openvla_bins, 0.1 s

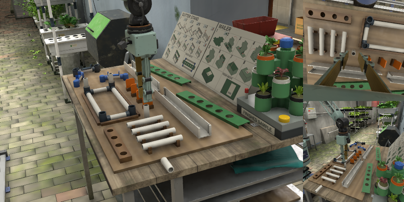R -24 -28 1358, 7 92 39, -35 -35 87, 42. Base. Camera 628, -7 -92 -39

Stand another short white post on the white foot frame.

129 134 131 128 128 128 61 128 128 128
